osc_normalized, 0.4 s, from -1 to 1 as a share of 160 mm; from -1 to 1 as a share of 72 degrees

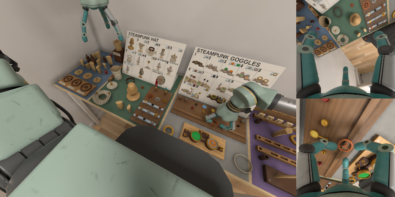R 476 -185 840, 0 0 -100, -100 4 0, 47, tips 0 -32 133, 27 16 133, -27 16 133. L 451 419 1183, 0 0 -100, 0 -100 0, 142, tips 0 82 147, 71 -41 147, -71 -41 147. Base. Head 26 53. Camera 92 34 1384, 53 27 -80, 45 -90 0

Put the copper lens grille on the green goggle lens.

[-0.001, 0.003, -0.145, 0.000, 0.002, 0.007, 0.34, 0.000, 0.000, 0.000, 0.000, 0.000, 0.000, 0.000, 0.000, 0.000, 0.000, 0.000, 0.000, 0.000, 0.000, 0.000, -1.00, 0.000, 0.000, 0.000, 0.000, 0.000, 0.000, 0.000, 0.000, 0.000, 0.000, 0.000, 0.000, 0.000, 0.000]
